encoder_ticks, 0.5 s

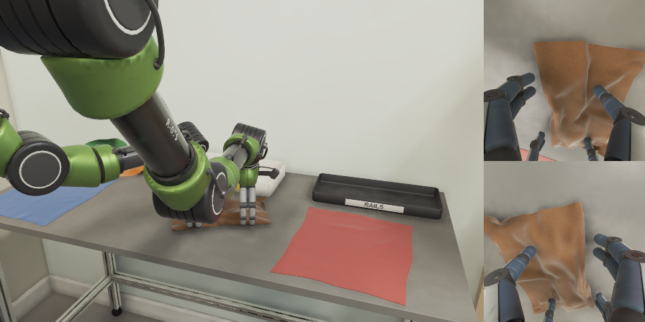R joints -2 32 60 12 -56 160, 714 -176 27, -4 -1 -100, -94 -33 4, 89, tips 0 -54 146, 12 52 146, -12 52 146. L joints -29 35 54 -30 -66 -125, 656 -49 29, -4 -2 -100, 94 33 -5, 89, tips 0 54 146, 12 -52 146, -12 -52 146. Torso joints 688. Base. Camera -219 -480 566, 88 30 -37, 32 -95 0
2020,2411,2731,2188,1409,3865,89,0,-54,146,12,52,146,-12,52,146,1716,2451,2666,1709,1299,625,89,0,54,146,12,-52,146,-12,-52,146,688,0,0,2048

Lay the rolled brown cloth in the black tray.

2020,2412,2717,2190,1422,3861,89,0,-54,146,12,52,146,-12,52,147,1716,2453,2647,1705,1314,635,88,0,54,146,12,-52,146,-12,-52,146,688,0,0,2048
